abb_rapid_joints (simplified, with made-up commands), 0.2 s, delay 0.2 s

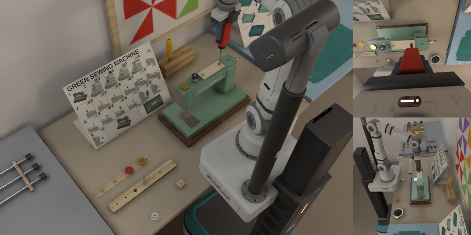R joints 17 -4 117 0 68 -22, 409 -105 1180, -1 0 -100, 10 -99 0, 42. Torso joints 542. Base. Camera -357 694 2079, 49 -37 -79, -60 -80 0
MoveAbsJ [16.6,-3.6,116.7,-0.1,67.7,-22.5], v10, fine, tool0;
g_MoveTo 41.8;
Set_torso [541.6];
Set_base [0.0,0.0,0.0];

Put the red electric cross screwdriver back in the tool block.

MoveAbsJ [16.5,-4.1,113.6,-0.2,71.0,-22.7], v80, fine, tool0;
g_MoveTo 31.9;
Set_base [0.1,0.0,0.0];
